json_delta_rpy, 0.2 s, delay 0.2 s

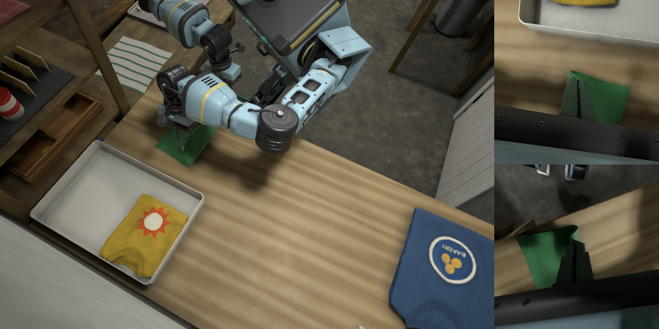R 329 69 121, -8 15 -99, -41 90 17, 3. L 558 165 124, 21 29 -94, 44 -88 -17, 2. Base. Camera 701 698 991, -28 -37 -89, -84 54 4

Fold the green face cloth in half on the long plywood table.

{"right": {"position": {"x": 6.0, "y": -13.9, "z": -1.4}, "rotation": {"roll": 2.0, "pitch": 1.1, "yaw": 0.0}, "grip": 0.00}, "left": {"position": {"x": 5.6, "y": -14.4, "z": -1.7}, "rotation": {"roll": 1.9, "pitch": 0.8, "yaw": 0.7}, "grip": 0.00}}
